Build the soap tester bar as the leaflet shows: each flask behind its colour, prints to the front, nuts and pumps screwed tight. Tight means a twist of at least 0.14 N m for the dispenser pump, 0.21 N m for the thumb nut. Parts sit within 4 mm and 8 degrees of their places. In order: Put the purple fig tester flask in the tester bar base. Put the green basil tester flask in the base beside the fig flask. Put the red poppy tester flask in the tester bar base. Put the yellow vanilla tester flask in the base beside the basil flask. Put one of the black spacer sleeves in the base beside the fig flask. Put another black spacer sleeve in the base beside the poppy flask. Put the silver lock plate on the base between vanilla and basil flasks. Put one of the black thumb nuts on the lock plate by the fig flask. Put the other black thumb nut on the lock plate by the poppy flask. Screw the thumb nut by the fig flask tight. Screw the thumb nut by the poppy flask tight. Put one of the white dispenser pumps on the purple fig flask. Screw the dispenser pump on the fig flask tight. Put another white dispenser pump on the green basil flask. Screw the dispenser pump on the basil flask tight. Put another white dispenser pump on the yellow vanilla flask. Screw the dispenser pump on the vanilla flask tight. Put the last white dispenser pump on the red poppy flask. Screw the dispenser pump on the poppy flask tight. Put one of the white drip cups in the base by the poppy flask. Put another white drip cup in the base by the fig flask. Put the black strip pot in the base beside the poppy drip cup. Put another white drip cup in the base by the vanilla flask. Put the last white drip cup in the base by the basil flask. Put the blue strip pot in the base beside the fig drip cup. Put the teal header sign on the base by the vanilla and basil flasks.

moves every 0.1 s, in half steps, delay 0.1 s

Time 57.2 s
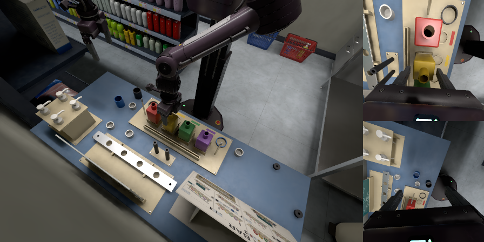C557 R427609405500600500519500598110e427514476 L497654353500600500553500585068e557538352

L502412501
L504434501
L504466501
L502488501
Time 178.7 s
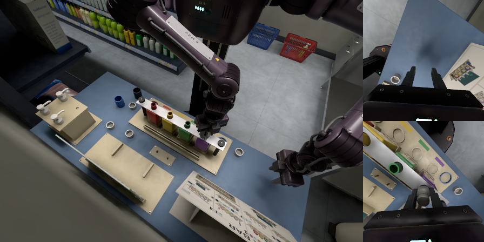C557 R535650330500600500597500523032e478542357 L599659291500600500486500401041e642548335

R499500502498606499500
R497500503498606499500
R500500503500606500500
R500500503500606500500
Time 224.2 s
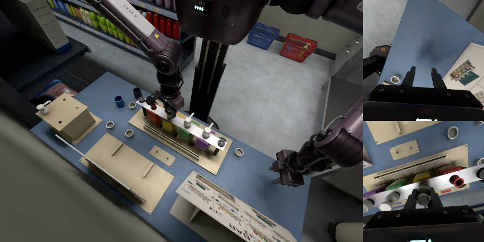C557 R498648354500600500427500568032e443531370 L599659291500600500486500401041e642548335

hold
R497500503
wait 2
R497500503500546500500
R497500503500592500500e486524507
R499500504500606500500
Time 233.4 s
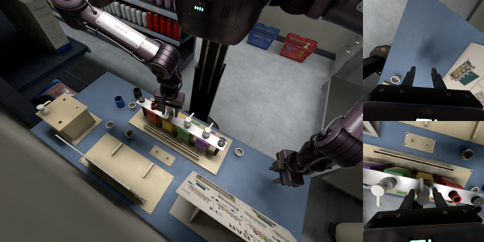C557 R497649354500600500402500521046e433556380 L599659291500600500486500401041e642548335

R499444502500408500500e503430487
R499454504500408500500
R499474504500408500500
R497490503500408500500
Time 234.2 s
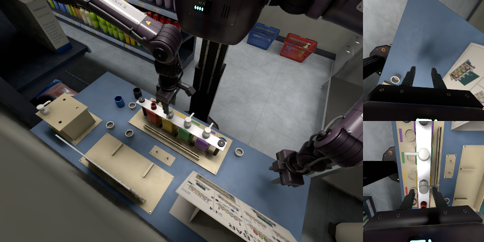C557 R497638354500600500463500407046e434538377 L599659291500600500486500401041e642548335

R500498503500408500500
R499498502500408500500
R497500503500406500500
R499500502498406499500
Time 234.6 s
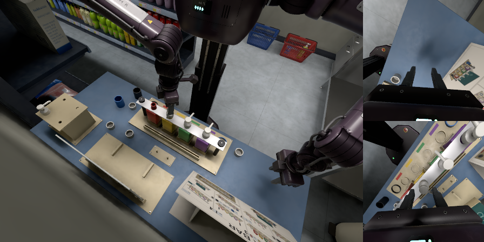C557 R497638354500600501533501405046e435535376 L599659291500600500486500401041e642548335

R500498503498408499500
R500502503500406500500
R500524503500400500500e522490484
R500548503498394499500e524500481
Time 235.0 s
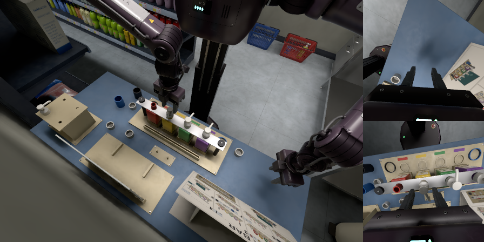C557 R497639354500600501587500451046e437532375 L599659291500600500486500401041e642548335

R499552502498392499500e524504481
R499542502500400500460e520510483
R499522502500438500460e511512491
R499508504498478499460e501508498
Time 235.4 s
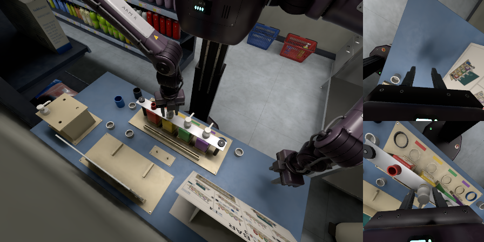C557 R497649354500600501597500523046e442532370 L599659291500600500486500401041e642548335

Re499504502
R499498504500500500462
hold
R499498502
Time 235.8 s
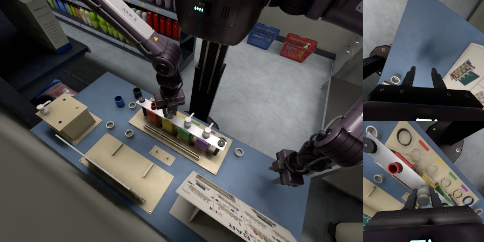C557 R497650354500600500596500527032e442533370 L599659291500600500486500401041e642548335

hold
hold
hold
R499498504499544502500
R499498504499590502500
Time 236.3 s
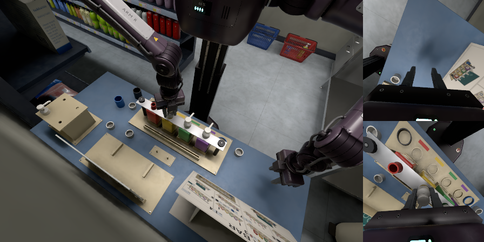C557 R497650354500600501596500527032e442533370 L599659291500600500486500401041e642548335

R497498503500606500500
R497500503500606500500
R497500503500608500500e488528508
R497498503500608500500
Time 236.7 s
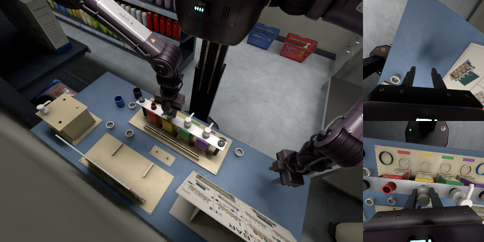C557 R497650354500600500589500455032e438540373 L599659291500600500486500401041e642548335

R497498503500606500500
R499500504502606501500e496524505
R499500504502606501500
R499498504500606500500
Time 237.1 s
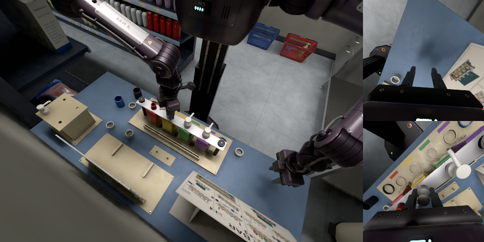C557 R497650354500600500529500404032e435546375 L599659291500600500486500401041e642548335

R499498504500608500500
R499498504500608500500e496522507
R499500504502606501500
R499500504502606501500e500516503
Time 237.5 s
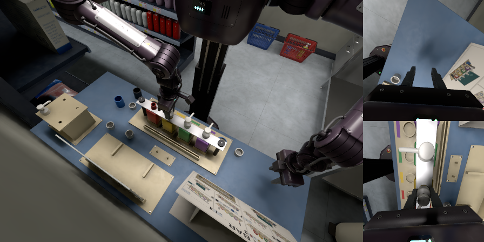C557 R497650354500600500450500413032e434552378 L599659291500600500486500401041e642548335

R500498503500606500500e501502498
R499498504500606500500e501500498
R500498503501596498500
R499498504501582498500
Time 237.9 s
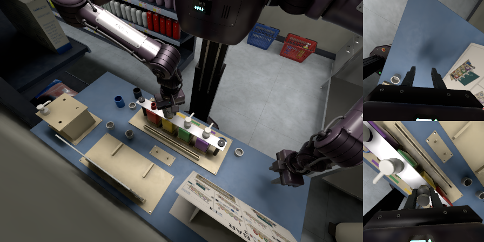C557 R497650354500600500403500476032e433554378 L599660291500600500486500401041e642548335

R499498504500560500500
R499498504500538500500
R499498502500518500500
hold
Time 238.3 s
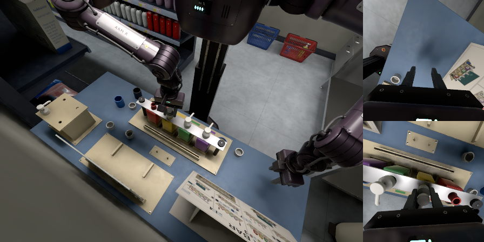C557 R497650354500600500402500521032e433557380 L599659291500600500486500401041e642548335

R499498502
hold
R499498502500502500513
hold
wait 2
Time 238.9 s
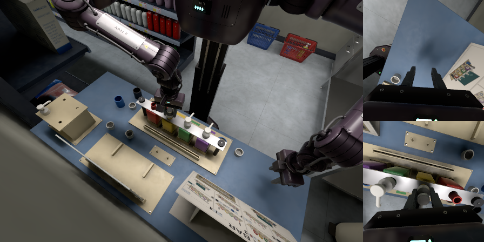C557 R497650354500600501403500523032e433557380 L599659291500600500486500401041e642548335

hold
hold
hold
hold
R499478504e498482496
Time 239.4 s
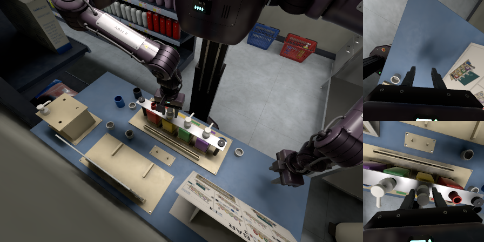C557 R497650354500600500403500524045e433557380 L599659291500600500486500401041e642548335

R499456504e497458492
R499444502500496500500e498444490
R497444503500490500500e499436492
R486448504500480500500e494436500
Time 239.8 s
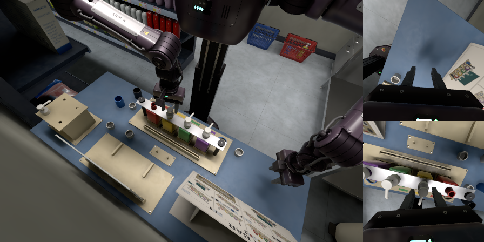C557 R497641354500600500402500522045e432549379 L599659291500600500486500401041e642548335

R468458504500468500500e482450518
R436474503500452500500
R408488505500440500500
R388496507500432500500
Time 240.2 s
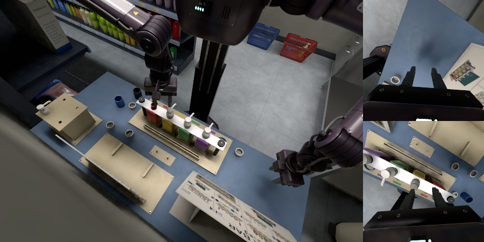C557 R487633354500600500400500492045e428538383 L599660291500600500486500401041e642548335

R381500506500428500503e448480585
R380500505500424500500e461480580 Le497504497
R378500503500422500500e470482575
R379500506500420500500
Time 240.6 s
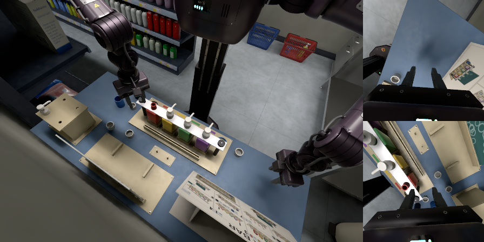C557 R461633355501600500419501441046e416534402 L599660291500600500486500401041e642548335

R379500506499420502500
R377502505499418502500
R377500505499418502500
R379500506499418502500
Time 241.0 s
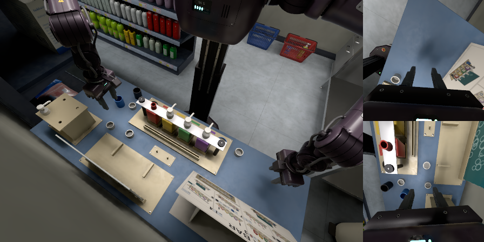C557 R434634355501600500467500405048e412532417 L599659291500600500486500401041e642548336

R377500505500416503500
R378500503500416503500e498510509
R380498505500416500503e498516499
R380500507500416500500e502504486
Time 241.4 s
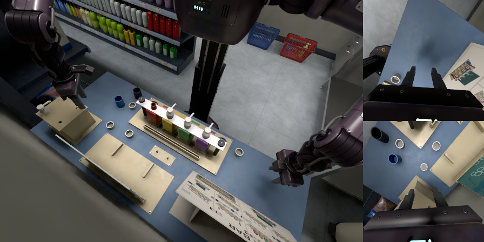C557 R407634355500600500529500404048e411533423 L599659291500600500486500401041e642548336

R378500503499416502500e504504471
R378498503499418502500e506512460
R383500504499420502500e509516447
R393500505499424502500e514524438
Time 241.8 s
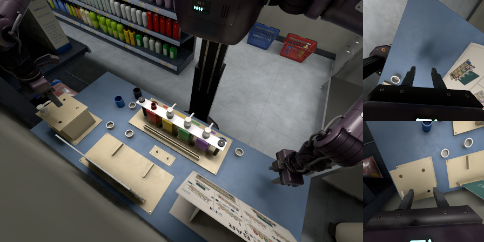C557 R380634356501600500580500439051e411535419 L599659291500600500486500401041e642548336

R407502504499434502500e519526429
R432512505500450503500e521532433
R458518503500464503500e521540442
R482524503499480502500
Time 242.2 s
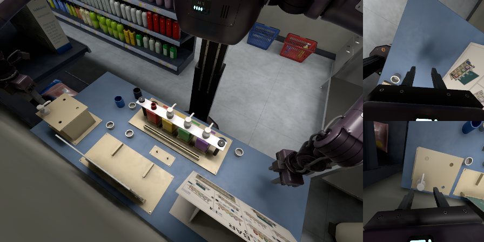C557 R362636356500600500598500480051e414540406 L599659291500600500486500401041e642548336

R496522502
R503512503
hold
hold
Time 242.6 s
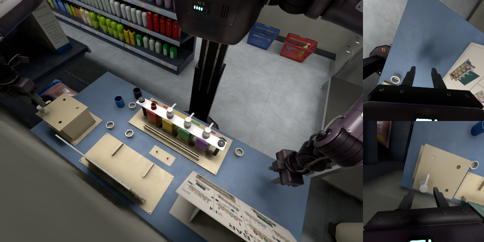C557 R360640356500600500599500485051e416545402 L599659291500600500486500401041e642548336

hold
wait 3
R506496502
hold
R505498504
